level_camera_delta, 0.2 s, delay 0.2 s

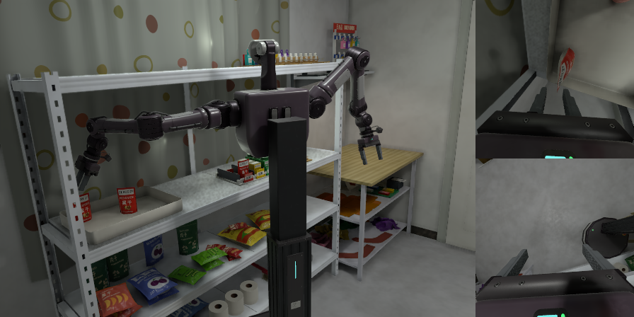R 675 506 1766, 19 95 -23, -85 4 -53, 110. L -701 468 1434, -46 88 -14, 72 28 -63, 32. Base. Camera 633, -1 26 97, 100 5 0

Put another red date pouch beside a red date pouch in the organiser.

R499500501500500500500 L495514497497498495500 B500500500
